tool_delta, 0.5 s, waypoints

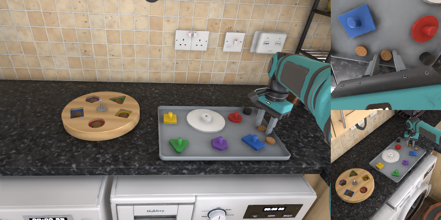R 370 456 617, 0 100 0, -47 0 88, 37. Camera 476, 3 55 84, 100 -5 0

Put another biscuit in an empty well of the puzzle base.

R502501500500499500500
